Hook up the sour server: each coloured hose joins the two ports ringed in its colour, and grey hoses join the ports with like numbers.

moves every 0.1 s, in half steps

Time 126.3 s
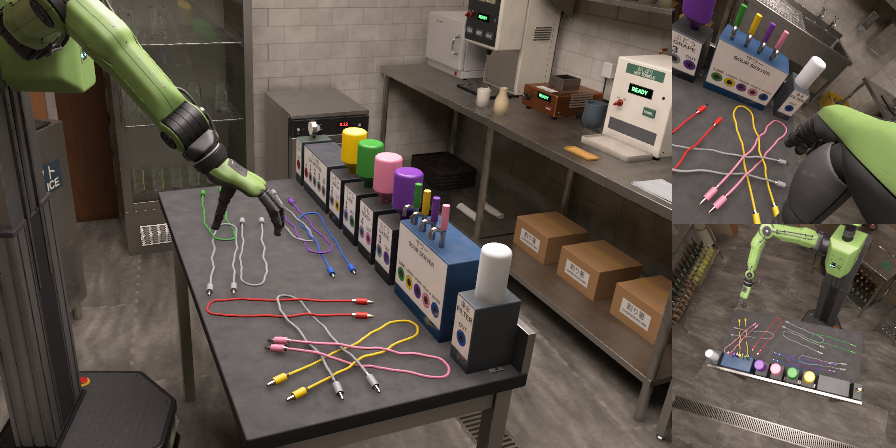C525 R464638535500600500600500504096t515488623i521606624m504606625r487607622e389538539

hold
Rm500498500
Ri498500500m500481499r500489501
Ri496500500m500456485r500458494
Ri495500500m502446462r502437467
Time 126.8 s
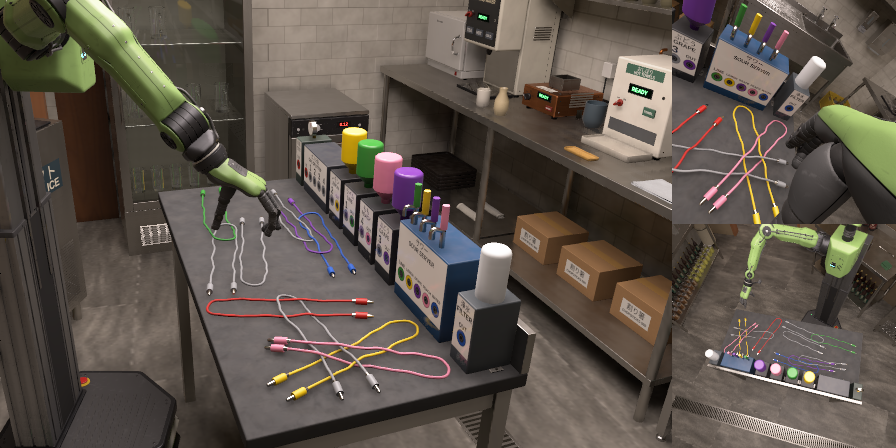C525 R464638535500600500600500504085t515488623i518605624m504571617r487575620e389538539

Rm502460457r503451448
Ri498500500m502484470r502480458
Rr501497480
Rm500499494r500499493
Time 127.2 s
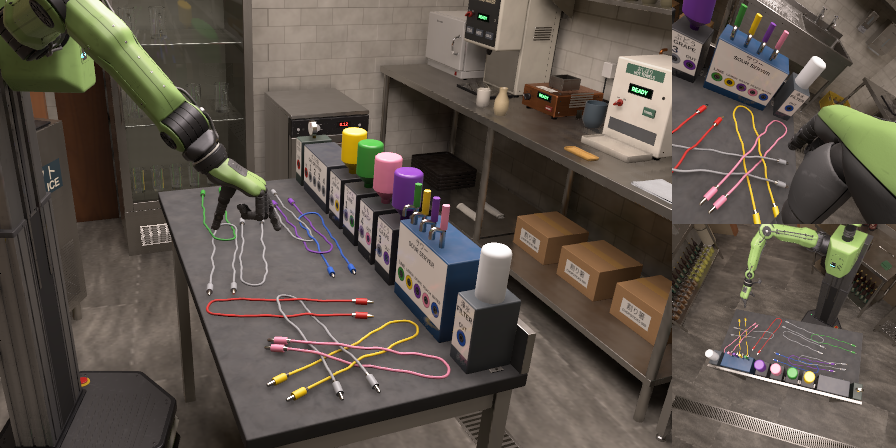C525 R464638535500600500600500504072t515488623i515605624m506544578r490540570e389538539

Rt500501500i500499500m500500496r500500495
R487510494503504499500t500509501i500491501m500500497
R465524484508510498500t500514501i500488501
R443538477514516497500t500515501i500485501
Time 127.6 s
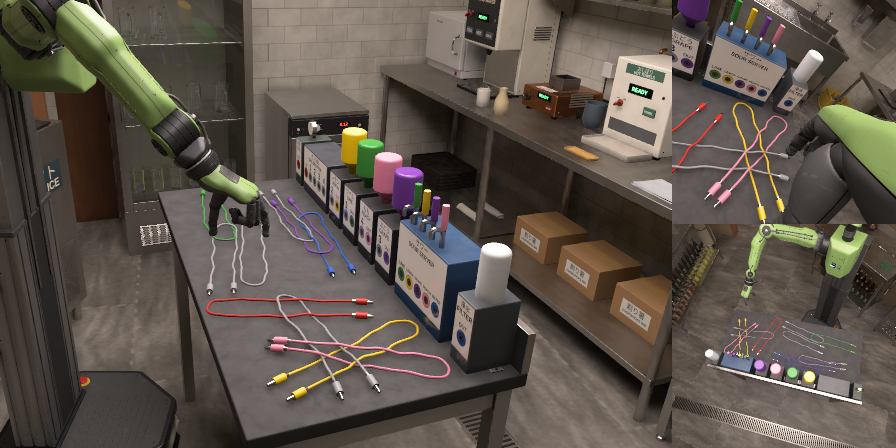C525 R459641533501600504600499499055t515499624i515594625m506544575r490540566e386540536

R427550476518520495500t500513500i500486500
R418560486521522494500t500513500i500487500
R416562500522522493500t500513500i500488500
R420562516523524494500t500512500i500488500
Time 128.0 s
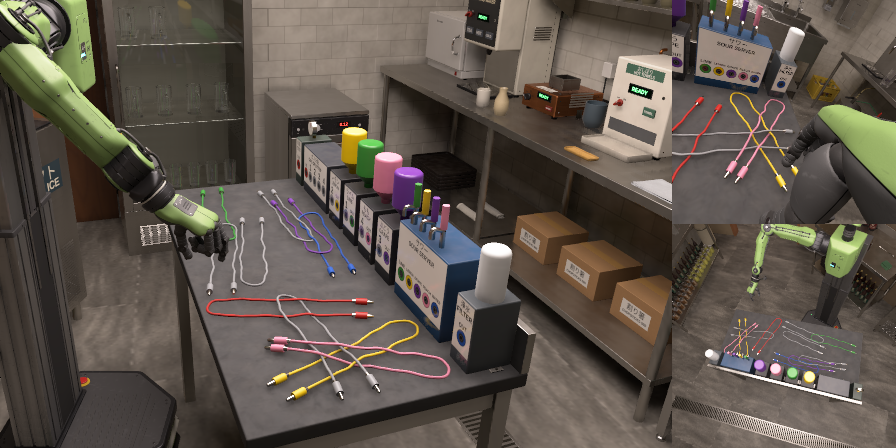C525 R442654531508598519598495482030t515515624i515577625m506544575r490540566e367553524

R424562529526524493500t500510500i500490500
R429560542526524493500t500507500i500495500
R436556553526524493500t500502500i500497500
R444548566525522490500t500499500i499500500
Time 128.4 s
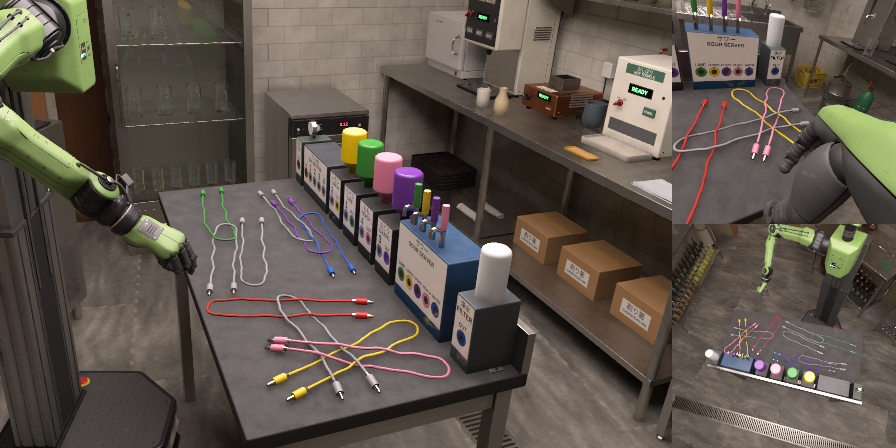C525 R427667542519592536593495464019t515523624i516570625m506544574r490540566e345573520

R452542576527522492500t501514496i501484496m500500498r500500499
R459532583527522492500t500501500i500499500m500500499r501500500
R468526589527522492500t501515496i502486496m500500499r500500499
R477516593527522492500t499495502i499507502m500500501r500500501
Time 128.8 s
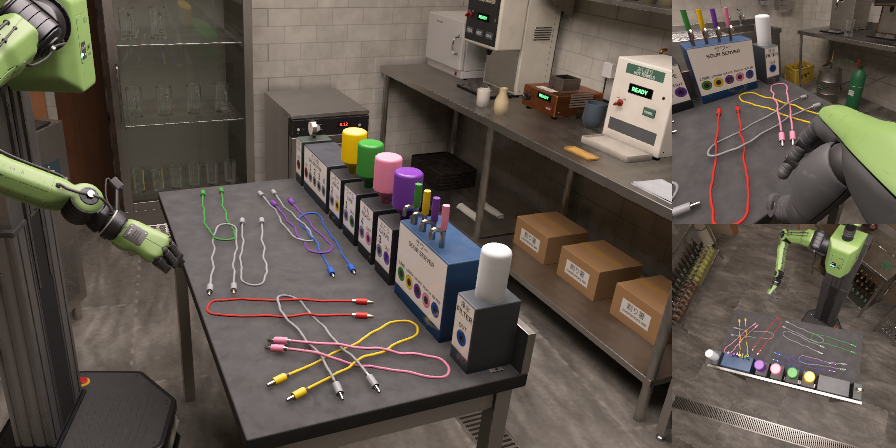C525 R420673561532581549585498447004t516533622i517559623m506544573r490540565e325596528

R485508595528520490500
R491498597528520490500
R495490595527520492500
R500482587524518492500
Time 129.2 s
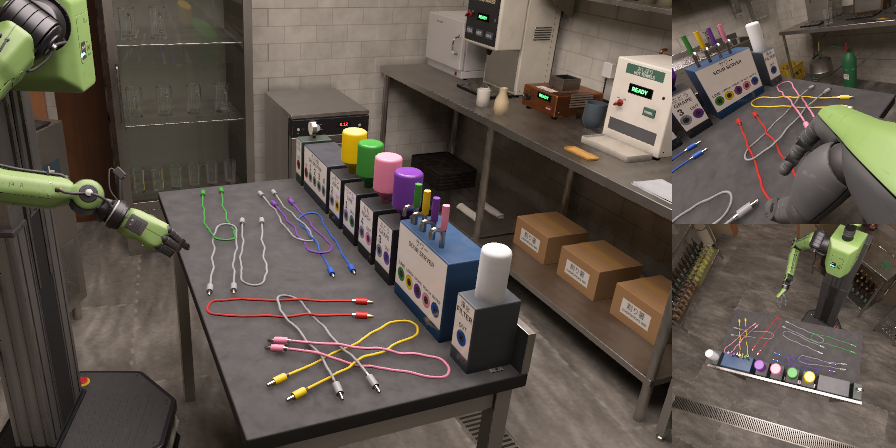C525 R419672583546567558576504435016t514525625i515568626m506544574r490540566e312616546

R503480572522514493500i500501500
R503484545516508494500
R501492517
hold
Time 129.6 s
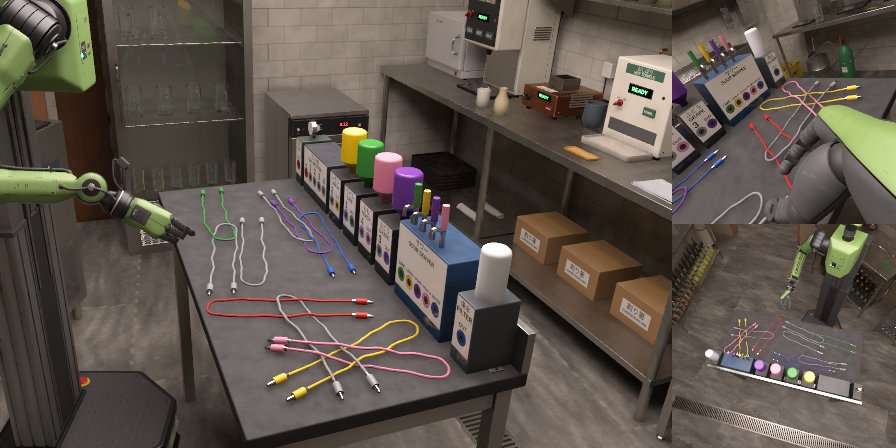C525 R420669591551560561573508432017t514525625i515569626m506544574r490540566e308625558

hold
hold
R499500502
B500500501
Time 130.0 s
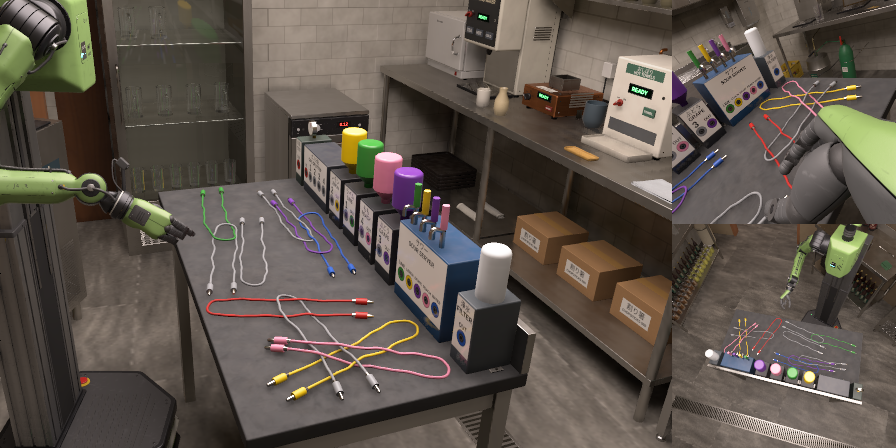C525 R420669591551560562573508432017t514525625i515569626m506544574r490540566e308624557

B500500506
B500500515
B500500527
B500500537
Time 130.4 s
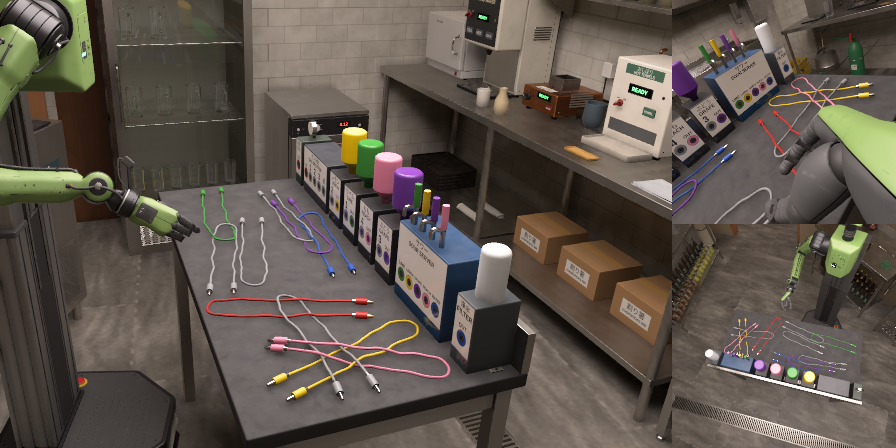C525 R423669596548560564577508436017t514525625i515569626m506544574r490540566e312625557

B500500546
R501500503 B500500554
B500500561
B500500567
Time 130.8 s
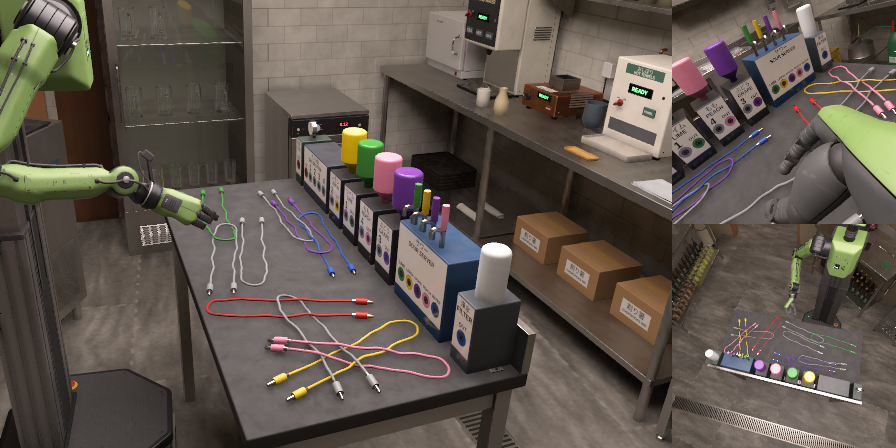C525 R430669615536560572586508450017t514525625i515569626m506544574r490540566e326625556

B500500572
B500500575
B500500578
B500500579
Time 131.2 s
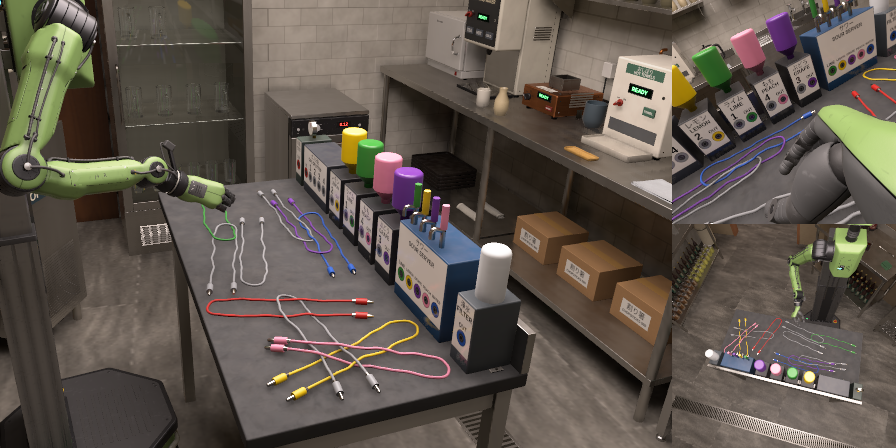C525 R434669641518560578596508472017t514525625i515569626m506544574r490540566e346625560

B500500578
B500500577
B500500574
B500500569
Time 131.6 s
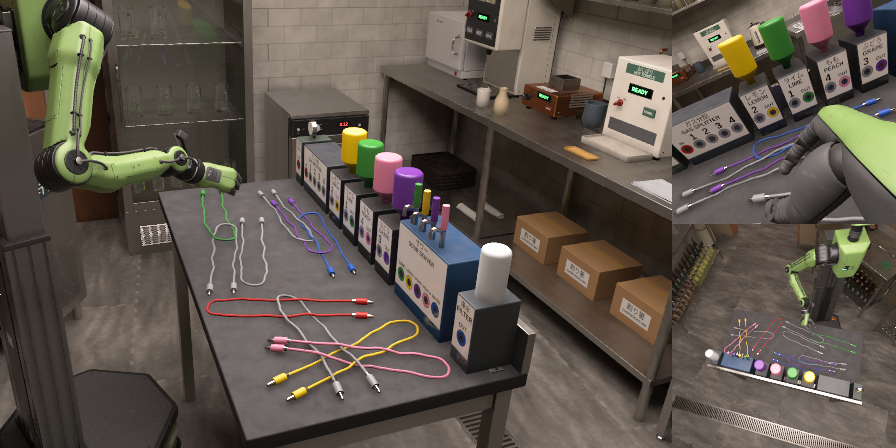C525 R433669667500560580600508494017t514525625i515569626m506544574r490540566e366625568

B500500563
B500500555
B500500547
B500500538
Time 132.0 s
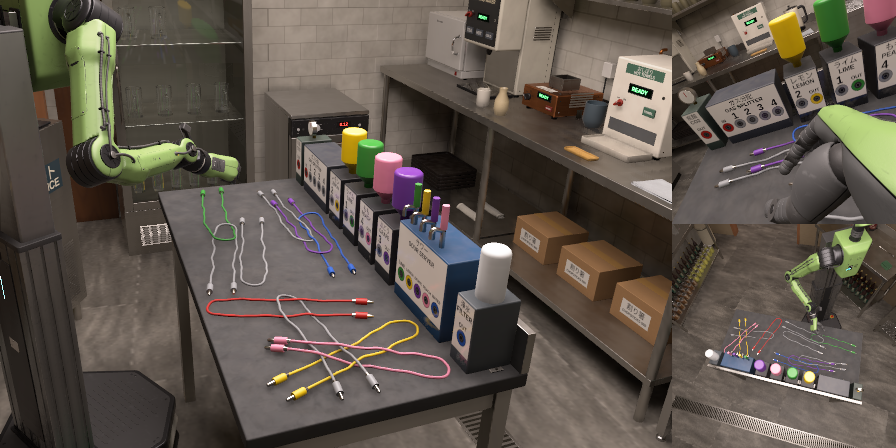C525 R428669684487560579599508510017t514525625i515569626m506544574r490540566e379625577

R500500500 B500500529
B500500519
B500500509
R501500498
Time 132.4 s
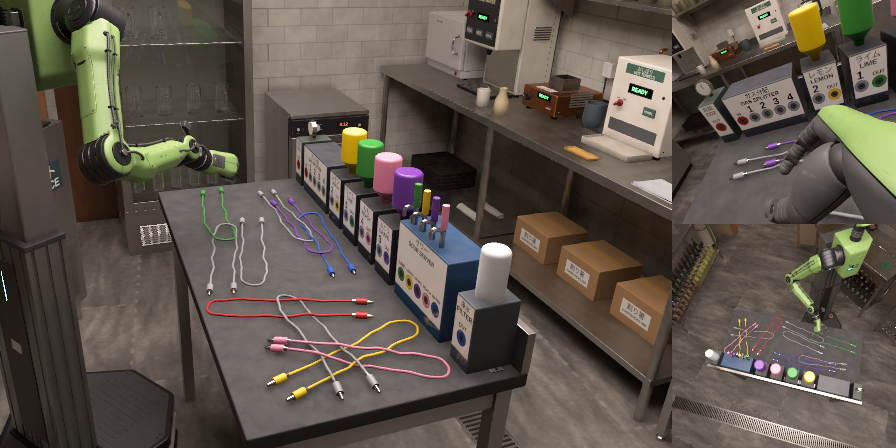C525 R426669689483560578599508515017t514525625i515569626m506544574r490540566e383625580

hold
hold
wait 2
Rt501499500i500501500
Rt500493501i499509501
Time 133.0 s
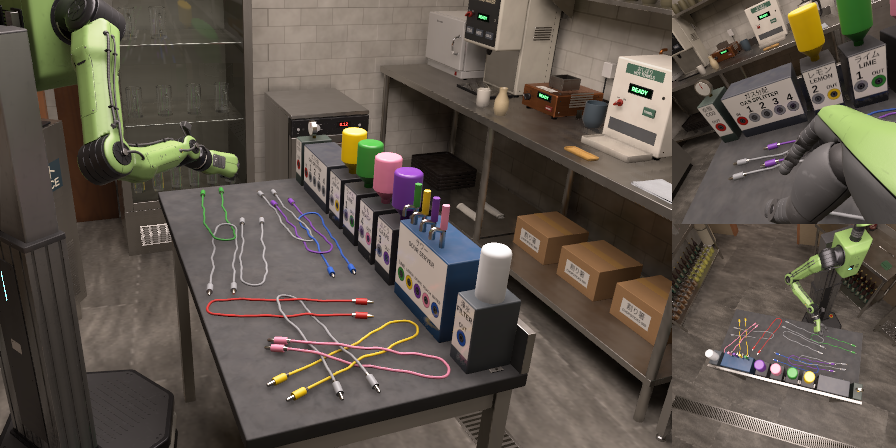C525 R426669689483560578599508515017t515525625i515569626m506544574r490540566e383624580

Rt500481501i499521501
Rt500471500i500530499
Rt501471497i501526497
hold
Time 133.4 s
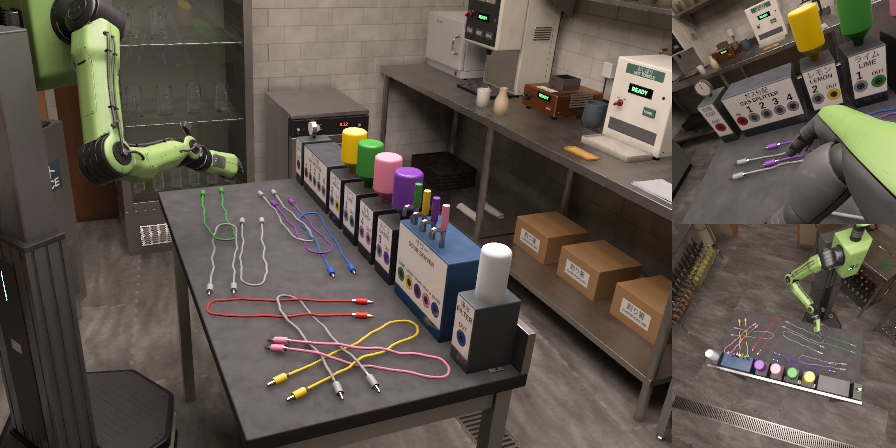C525 R426669689483560578599508515061t515496625i515600625m506544574r490540566e383624580

hold
Rt500497499
hold
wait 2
B499500499
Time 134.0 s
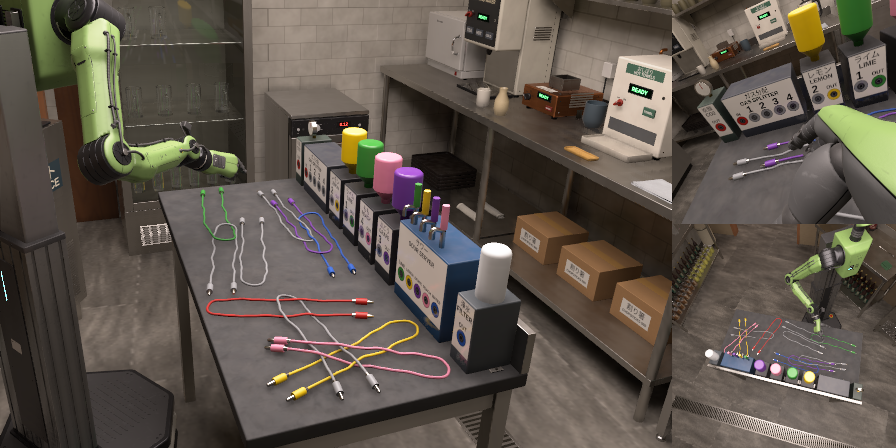C525 R426669689483560578599508515072t515488623i516605624m506544574r490540566e383624580

B496500491
B492500479
B486500466
B481501455
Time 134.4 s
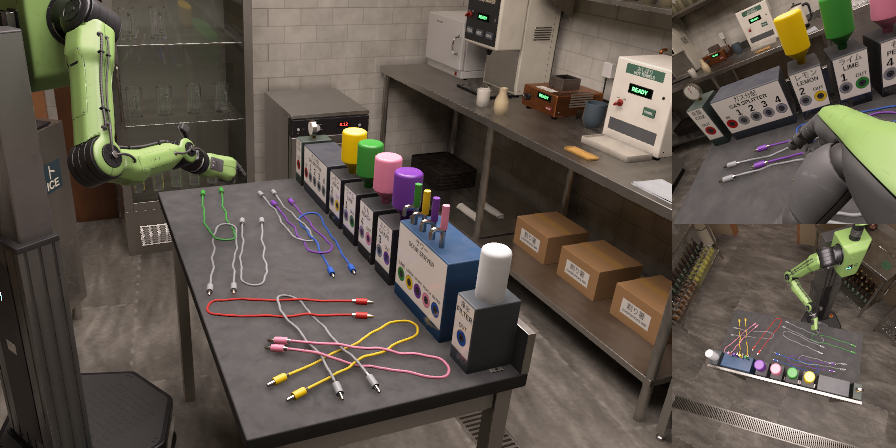C525 R427669681487560579599508510072t515488623i516605624m506544574r490540566e378624574

R498498496 B477501445
B475501438
R498500499 B472502433
B470502426
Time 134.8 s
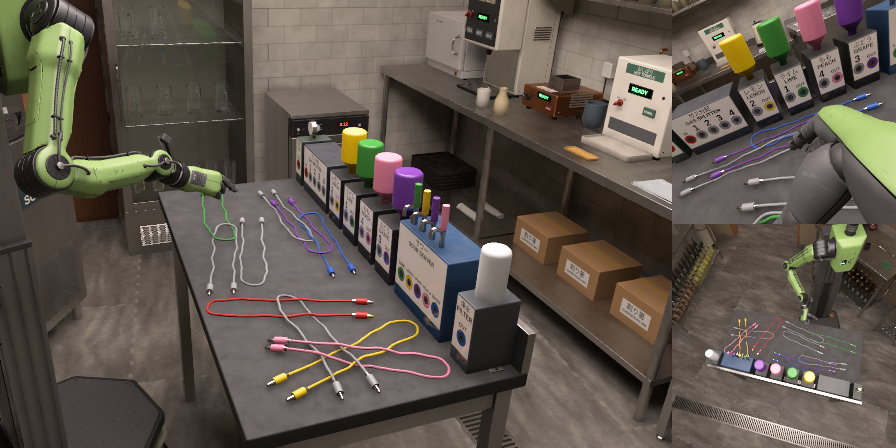C525 R424669652502560580599508491072t515488623i516605624m506544574r490540566e356624556

B468502425
R498498499 B468502425
B469502426
B471502429
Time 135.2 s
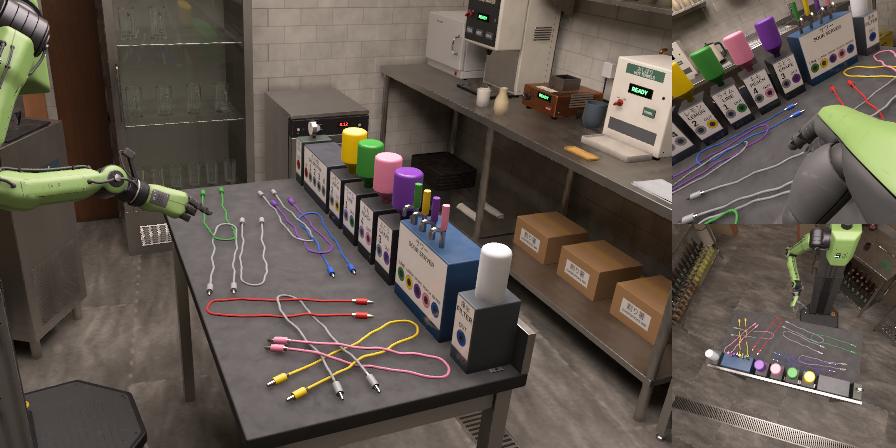C525 R413669618520560577595508469072t515488623i516605624m506544574r490540566e326624540

B473502435
B476502443
B480501452
B484501463
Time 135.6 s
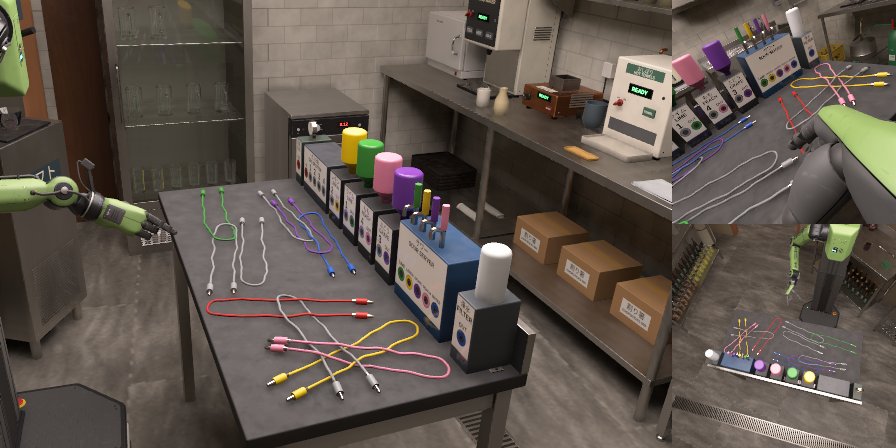C525 R399669594534560573588508452072t515488623i516605624m506544574r490540566e300624533

B488501473
R502502504 B494501485
R502500504
hold
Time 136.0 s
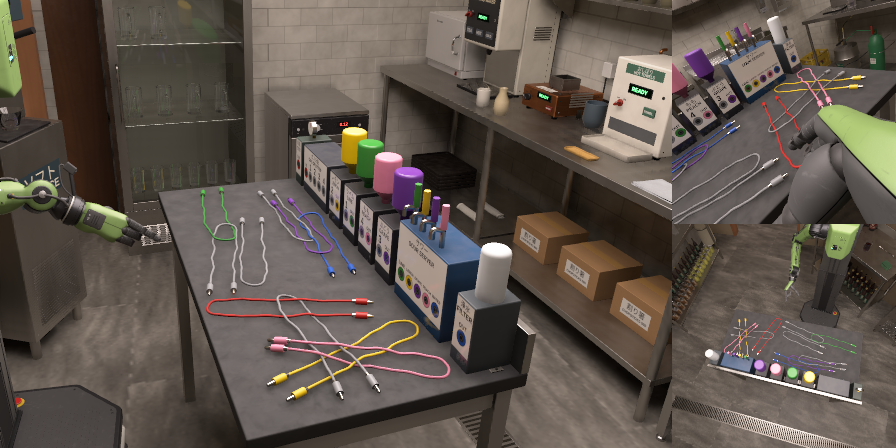C525 R394669587538560570585508448072t515488623i516605624m506544574r490540566e291624533

hold
hold
hold
B500500500
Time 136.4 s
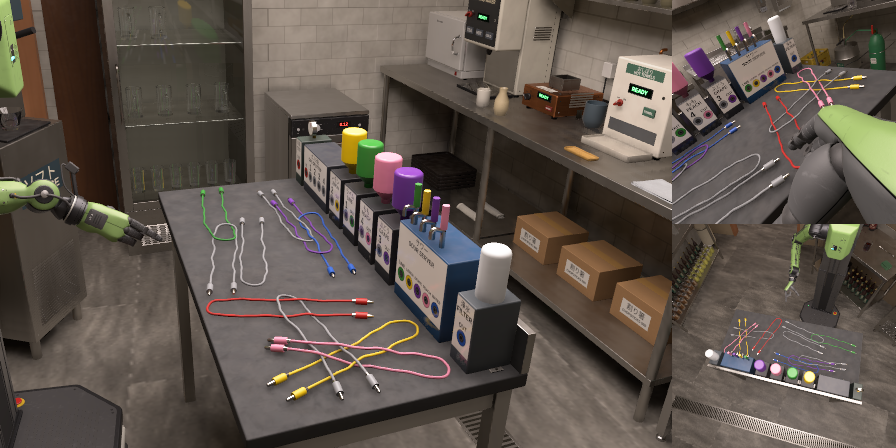C525 R395669588538560570585508448072t515488623i516605624m506544574r490540566e292624533

hold
hold
hold
hold
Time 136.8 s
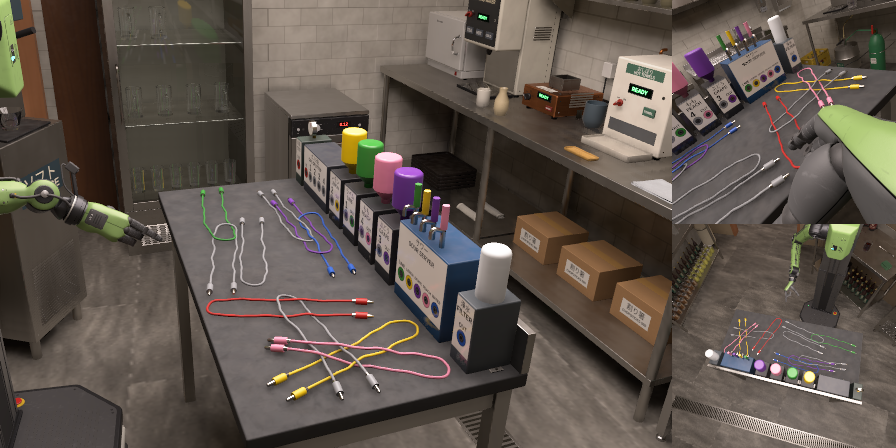C525 R395669588538560570585508448072t515488623i516605624m506544574r490540566e292624533

hold
hold
hold
hold
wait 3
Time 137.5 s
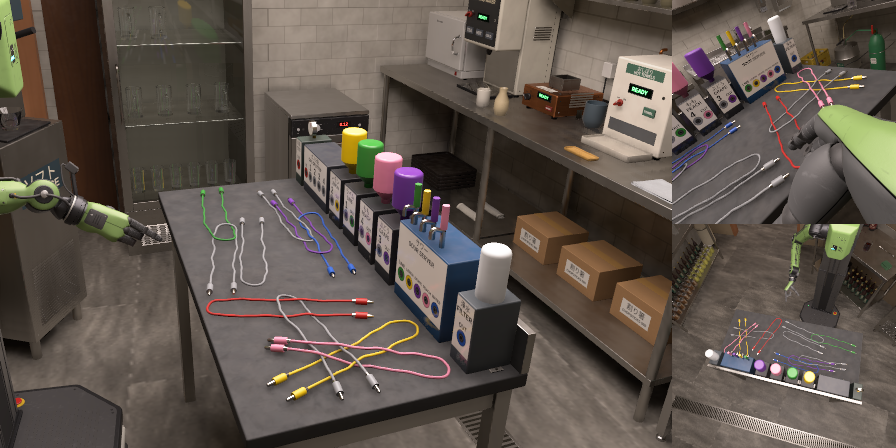C525 R395669588538560570585508448072t515488623i516605624m506544574r490540566e292624533

R514506497491500499500t500510501i500496501
R530512491481502500500t500516501i500489501
R542518487476502501500t500516497i500488501
R548522489470502502500t500513491i500487495
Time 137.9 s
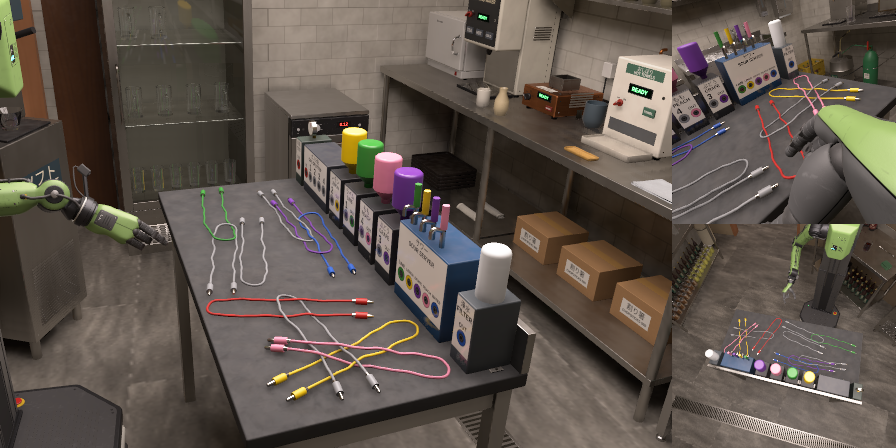C525 R402672585539569561584500446048t515505622i516593625m506544574r490540566e295628536

R554524488466500504500t500513483i499487487
R555522489467500507500t500510486i500487483
R555522489467498510500t501512492i501490488
R555522489467496510500t501510497i502490495
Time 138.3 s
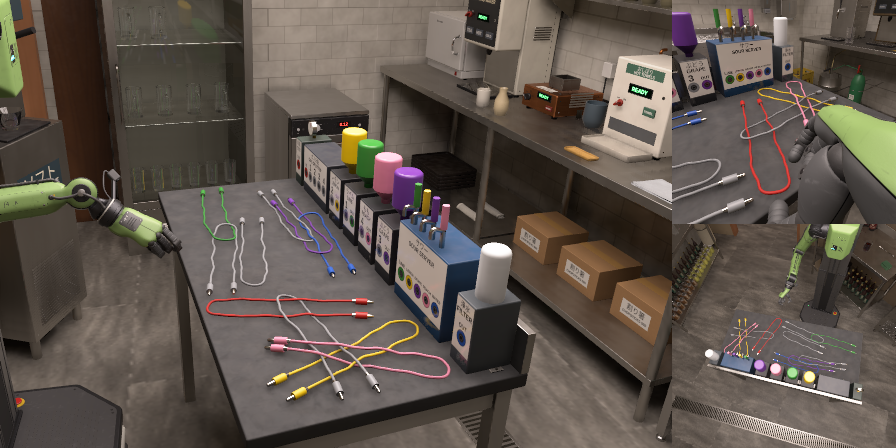C525 R412677582535583544585492448027t516518607i516577609m506544574r490540566e305636545

R557520490468494512500t501511499i501491499
R556520492470492513500t501508500i501489500
R556524492471492515500i501495500
R556530492475490517500i501496500
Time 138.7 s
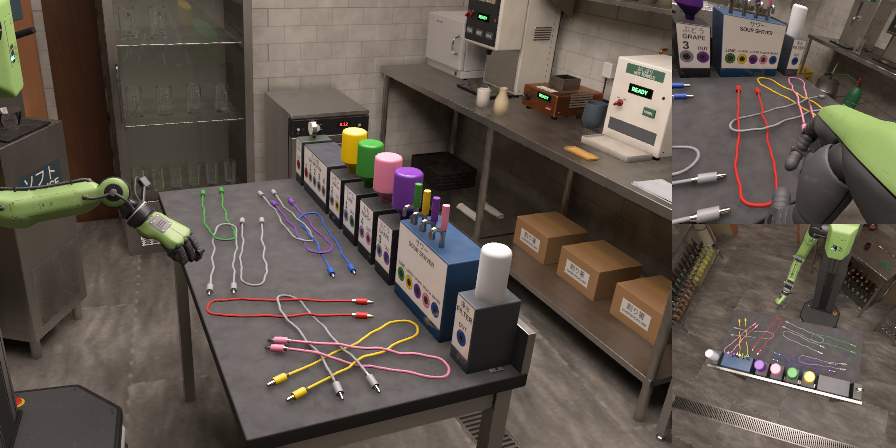C525 R425684579522595524589491456010t518530607i518565608m506544574r490540566e319641555

R549542494479490517500t500497499i501496499r500500499
R537554495486490514500t501509495i503485493m500500498r500500497
R519552496492492509500t500502500i500499500m500500501r500500499
R507544497497496505500t501512496i501491496m500500499r500500499
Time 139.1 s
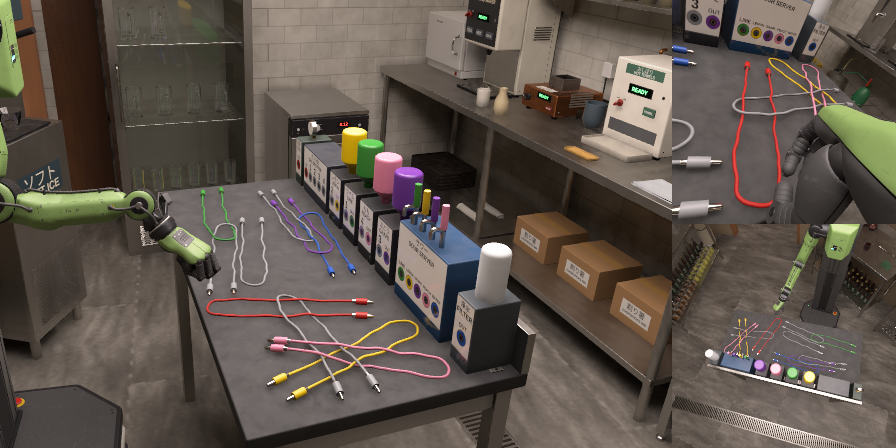C525 R431695578511598515593496463002t518534605i519558605m506544574r490540565e331643562

R501524498t500497502i498507503m500500501r500500502
hold
R500500500r500500501
Rt499497501
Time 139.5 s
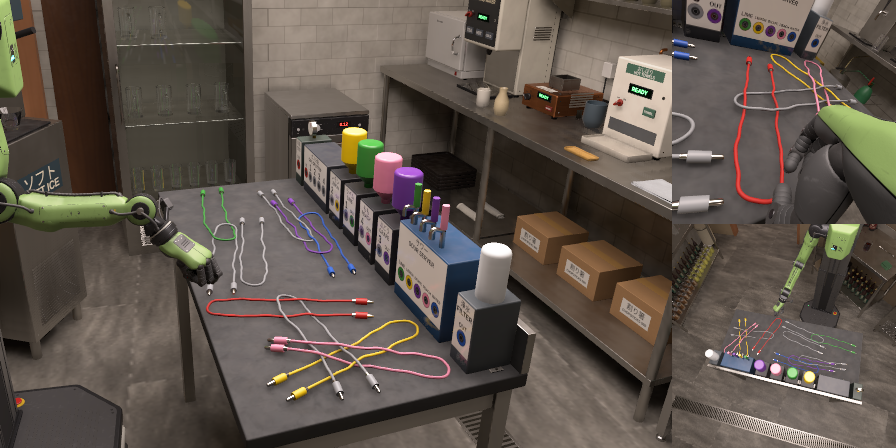C525 R432697578511598516593496463006t518532606i518562607m506544574r490540566e331643563

R500502500
R505516503502500501500
R511532509
R514542512502498504500
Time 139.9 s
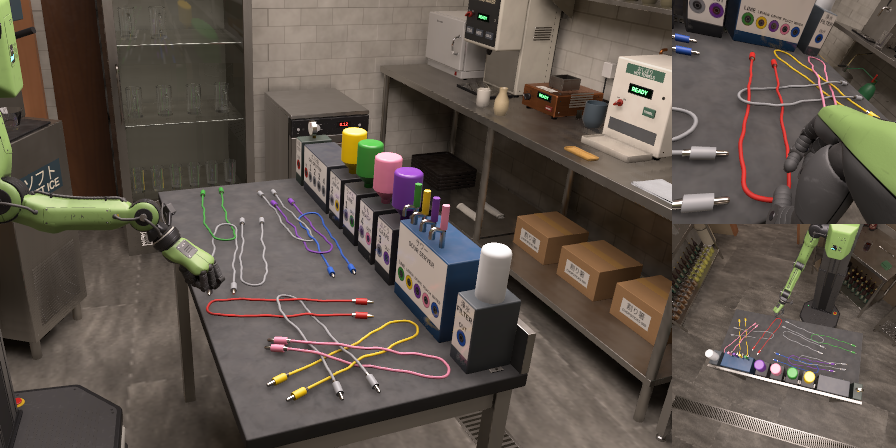C525 R433702579509598517593497463007t517531606i518563607m506544574r490540566e333643565

R513544513502498504500
R511544512503500502500
R506540509503500502500
R503532507
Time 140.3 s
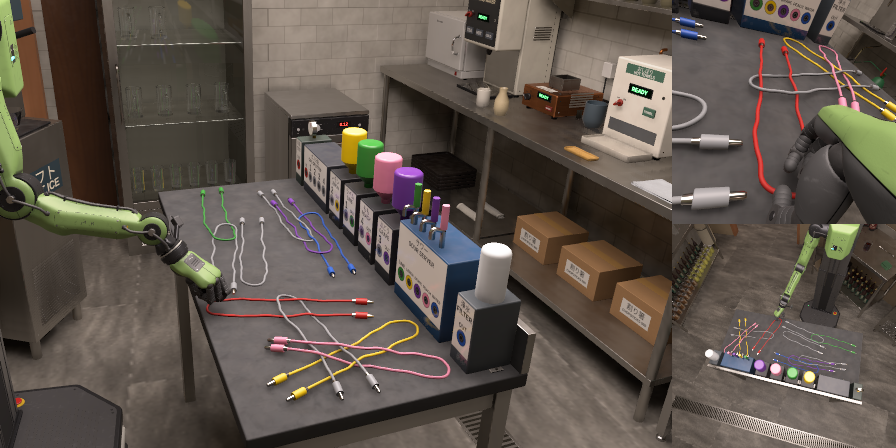C525 R435711582507598519593500464007t517531606i518563607m506544574r490540566e338643570

R501528506
R502524504
R502518501500500500500
R498510499
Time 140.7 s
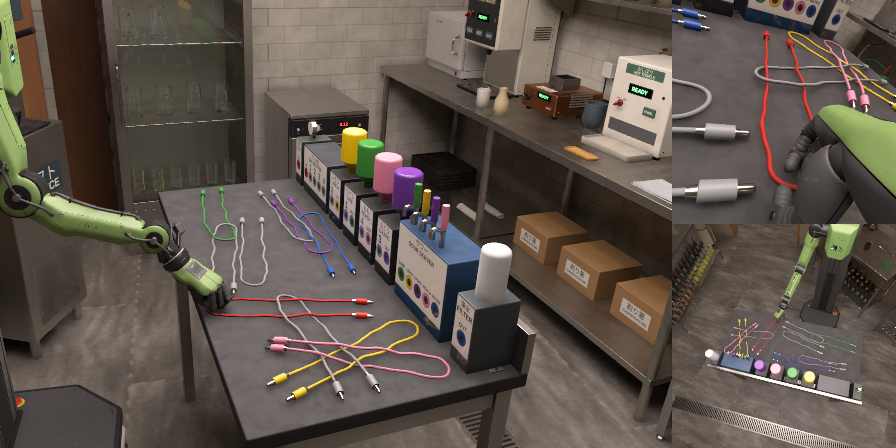C525 R435715583507598519593500464007t517531606i518563607m506544574r490540566e340642572

hold
hold
Rt500503501i500497501
Rt500504501i500496501
Ri500496501
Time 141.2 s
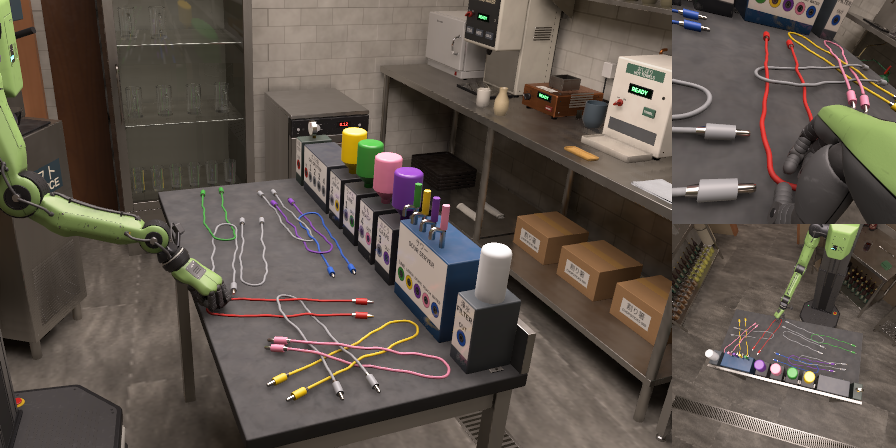C525 R435715583507598519593500464003t517534606i518560608m506544574r490540566e340642572

Rt500503500i500495500
Ri501495500
Rt500502500i501495500
Rt500502500i501495500
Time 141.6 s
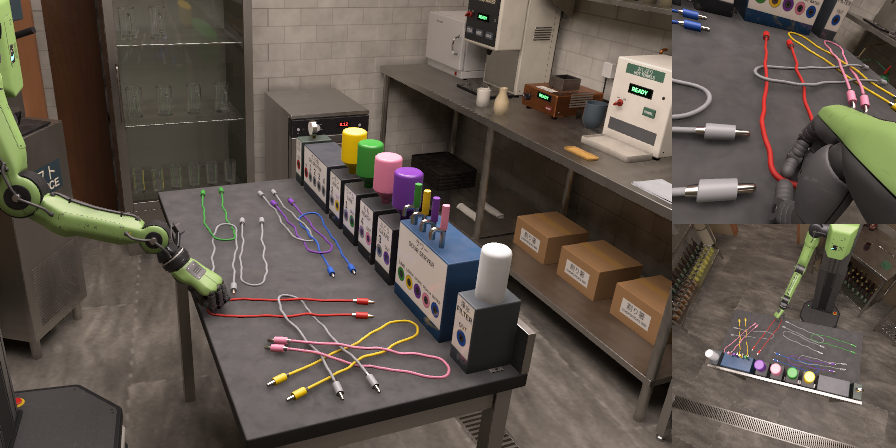C525 R435715583507598519593500464000t518537606i519554608m506544574r490540566e340642572

Rt500502500i500496500
Rt500503500i500495499
Rt500501500
Rt500502499i500497499
R497504498t500504498i501495497m500500497r500500497
hold
